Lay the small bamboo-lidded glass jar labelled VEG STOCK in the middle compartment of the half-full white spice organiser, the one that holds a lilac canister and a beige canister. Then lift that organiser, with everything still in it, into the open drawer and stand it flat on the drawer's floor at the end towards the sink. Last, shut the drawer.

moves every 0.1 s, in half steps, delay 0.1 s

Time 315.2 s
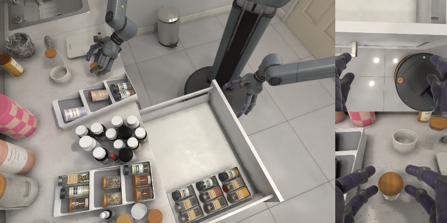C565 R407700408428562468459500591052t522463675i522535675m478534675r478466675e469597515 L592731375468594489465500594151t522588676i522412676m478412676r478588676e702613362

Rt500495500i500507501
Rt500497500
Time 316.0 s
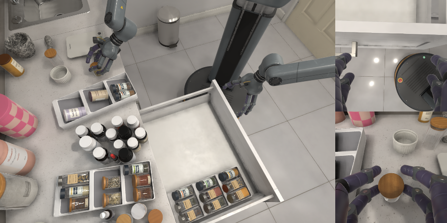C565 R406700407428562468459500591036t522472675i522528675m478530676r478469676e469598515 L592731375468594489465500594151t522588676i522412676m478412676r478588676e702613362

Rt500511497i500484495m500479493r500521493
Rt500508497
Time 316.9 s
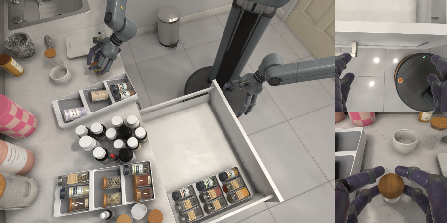C565 R406700407428562468459500591019t522479673i522517672m478529676r478471676e469598515 L592731375468594489465500594151t522588676i522412676m478412676r478588676e702613362

R500490500t500505498i500493497m500480493r500520493
R500472500501500498500
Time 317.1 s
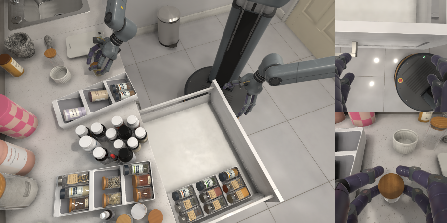C565 R406700407428562468459500591021t522478673i522518673m478529676r478471676e469598515 L592731375468594489465500594151t522588676i522412676m478412676r478588676e702613362

R500448500502500496500i500496499m500481494
R501426498503500495500i500499500r500519494
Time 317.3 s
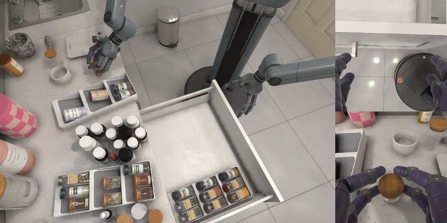C565 R406698407428562468460500591012t522482672i522513670m478529675r478471675e469597515 L592731375468594489465500594151t522588676i522412676m478412676r478588676e702613362

R501416489505498489500t500499501i500502501m500483495r500517495
R500414469508498484500t500498501i500503501m500484495r500516495
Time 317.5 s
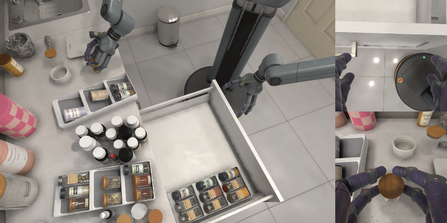C565 R406690407429563469460500591010t522482672i522512670m478529675r478471675e470591517 L592731375468594489465500594151t522588676i522412676m478412676r478588676e702613362

R497428445510498480500t500498501i500504502m500485496r500515496
R497454422513498475500t500498501i500504501m500486496r500514496
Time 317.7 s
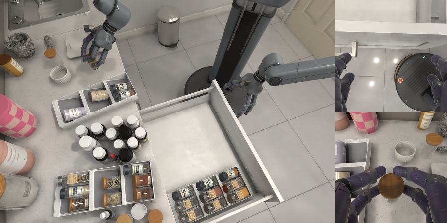C565 R406681404433568470459499591012t522481672i522513671m478529675r478471675e470589517 L593731375468594489465500594151t522588676i522412676m478412676r478588676e702613362

R496476411512498472500t500498501i500503501m500487496r500513496
R496486411511498474500e490606417
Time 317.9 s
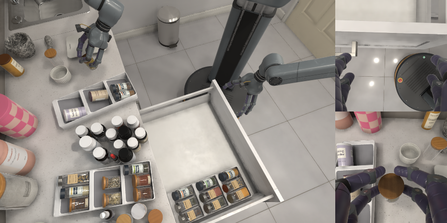C565 R406675396440575473458499591016t522480673i522516672m478529676r478471676e469596514 L593731375468594489465500594151t522588676i522412676m478412676r478588676e702613362

R499488412512498477500e495588399
R500486411512498477500t500504499i500495499m500482495r500519495
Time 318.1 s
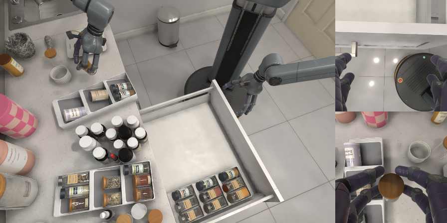C565 R405674387448582476458500591018t522479673i522517672m478529675r478471676e468609505 L592731375468594489465500594151t522588676i522412676m478412676r478588676e702613362

R499490408513498475500t500505499m500481495
R500502406512498477500
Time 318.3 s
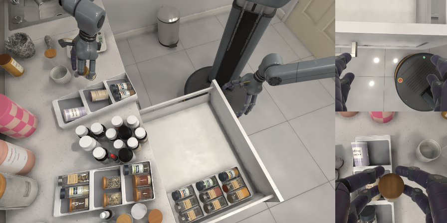C565 R405673377457588480457499590017t522480673i522516672m478529676r478471676e467617492 L592731375468594489465500594151t522588676i522412676m478412676r478588676e702613362

R500514406510498480500t500492503i500512504m500496500r500504500
R498524414508498484500m500495500
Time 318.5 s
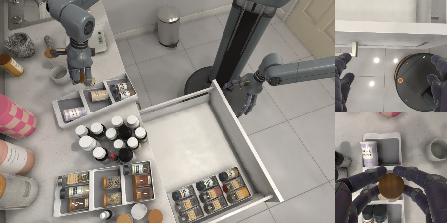C565 R406673367466593484456500590010t522484673i522513671m478529676r478471676e469621476 L592731375468594488465500594151t522588676i522412676m478412676r478588676e702613362

R497528425506500487500r500506500
R498526445504500493500m500493499r500507499
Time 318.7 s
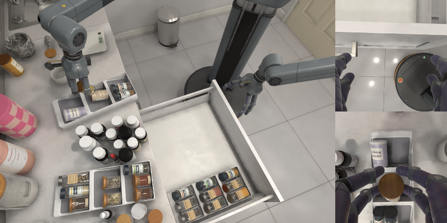C565 R406676357474596487455500589026t522477675i522522675m478530677r478470677e472620461 L592731375468594489465500594151t522588676i522412676m478412676r478588676e702613362

R498518463502500496500m500492499r500508499
R496510485m500491498r500509498
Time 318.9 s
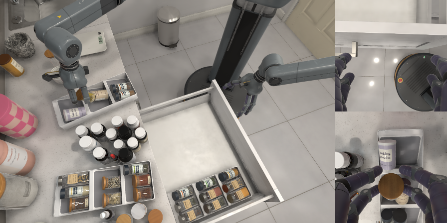C565 R407679350478597489454500589031t522475676i522525675m478530677r478470677e475618450 L592731375468594489465500594151t522588676i522412676m478412676r478588676e702613362

Rr500510498
Rm500490497r500510497
